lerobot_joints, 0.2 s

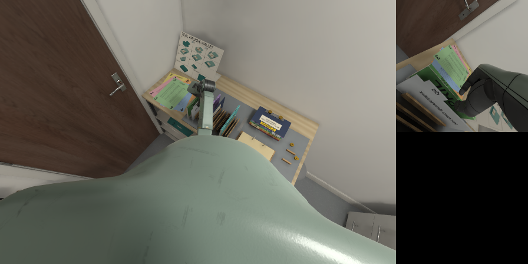R joints -6 23 83 -159 69 113, 727 133 969, 34 -18 -92, 44 90 -2, 8, tips 20 37 149, 21 76 151, 8 52 89, -14 49 80. Torso joints 779. Base. Camera 91 12 1737, 42 8 -90, 18 -98 0
{"j1.pos": -6.1, "j2.pos": 23.1, "j3.pos": 82.5, "j4.pos": -159.0, "j5.pos": 69.1, "j6.pos": 113.1, "grip.pos": 7, "thumb_x.pos": 19.5, "thumb_y.pos": 37.2, "thumb_z.pos": 148.8, "index_x.pos": 21.0, "index_y.pos": 75.7, "index_z.pos": 150.5, "middle_x.pos": 7.8, "middle_y.pos": 52.2, "middle_z.pos": 89.4, "ring_x.pos": -13.7, "ring_y.pos": 48.8, "ring_z.pos": 79.5, "t1.pos": 779.2, "forward.pos": 0.0, "left.pos": 0.0, "turn_left.pos": 0.0}

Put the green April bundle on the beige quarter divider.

{"j1.pos": -6.1, "j2.pos": 22.7, "j3.pos": 79.2, "j4.pos": -158.3, "j5.pos": 65.1, "j6.pos": 111.8, "grip.pos": 7, "thumb_x.pos": 19.2, "thumb_y.pos": 37.1, "thumb_z.pos": 149.0, "index_x.pos": 21.0, "index_y.pos": 76.0, "index_z.pos": 150.1, "middle_x.pos": 8.2, "middle_y.pos": 52.0, "middle_z.pos": 89.9, "ring_x.pos": -13.7, "ring_y.pos": 48.9, "ring_z.pos": 79.0, "t1.pos": 779.3, "forward.pos": 0.0, "left.pos": 0.0, "turn_left.pos": 0.0}
